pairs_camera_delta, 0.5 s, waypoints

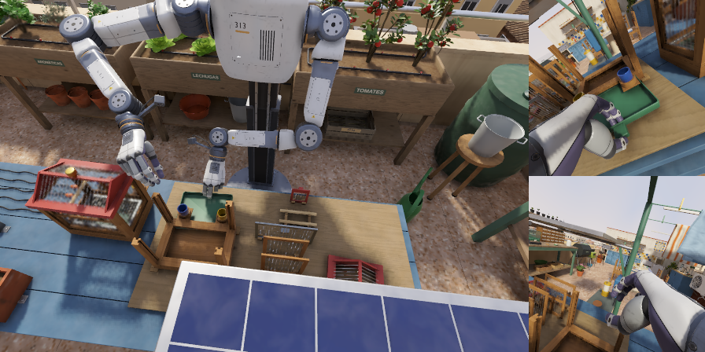R -290 3 702, 42 83 35, -2 40 -92, 29, tips 15 24 125, 24 69 126, 6 69 125, -10 40 66, -21 39 59. L -220 58 1036, -20 66 73, 4 -73 68, 24, tips 15 -26 124, 24 -64 125, 6 -65 125, -10 -43 56, -22 -41 51. Base. Camera 923, 3 -59 -81

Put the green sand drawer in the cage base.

R: position x=+0 y=+0 z=+0 grip=-1 index index_x=+0 index_y=+0 index_z=+0 middle middle_x=+0 middle_y=+0 middle_z=+0 ring ring_x=+0 ring_y=+0 ring_z=+1 little little_x=+0 little_y=+0 little_z=+0 | L: position x=+2 y=+6 z=-5 rotation rx=+0.2 ry=+0.4 rz=+0.6 grip=-15 thumb thumb_x=+2 thumb_y=-18 thumb_z=-5 index index_x=-2 index_y=+12 index_z=-4 middle middle_x=-1 middle_y=+6 middle_z=-3 ring ring_x=+0 ring_y=+0 ring_z=+0 little little_x=+0 little_y=+0 little_z=+0 | base forward=+0 left=+0 turn_left=+0.0
